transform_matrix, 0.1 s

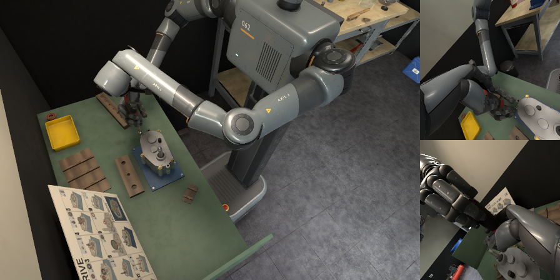R 466 -177 1084, -19 98 0, 98 19 0, 6, tips 17 36 123, 25 59 125, 6 57 124, -14 58 121. L 470 -202 1140, -1 0 -100, 57 82 -1, 18, tips 19 -30 123, 25 -62 124, 6 -66 125, -13 -41 60. Base. Camera 698 392 1807, -42 -39 -82, -77 62 10
right matrix: 0.000 0.982 -0.189 0.466 -0.001 0.189 0.982 -0.177 1.000 0.000 0.001 1.084; gripper: 0.006; thumb: 0.017 0.036 0.123; index: 0.025 0.059 0.125; middle: 0.006 0.057 0.124; ring: -0.014 0.058 0.121
left matrix: -0.820 0.573 -0.007 0.470 0.573 0.820 -0.001 -0.202 0.005 -0.005 -1.000 1.140; gripper: 0.018; thumb: 0.019 -0.030 0.123; index: 0.025 -0.062 0.124; middle: 0.006 -0.066 0.125; ring: -0.013 -0.041 0.060
base: 0.000 0.000 0.000

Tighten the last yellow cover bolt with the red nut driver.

right matrix: -0.002 0.982 -0.187 0.465 0.000 0.187 0.982 -0.177 1.000 0.002 -0.001 1.084; gripper: 0.004; thumb: 0.017 0.037 0.123; index: 0.024 0.058 0.124
left matrix: -0.820 0.572 -0.007 0.471 0.572 0.820 0.000 -0.202 0.005 -0.004 -1.000 1.140; gripper: 0.016; thumb: 0.018 -0.031 0.123; middle: 0.006 -0.066 0.124; ring: -0.013 -0.041 0.058
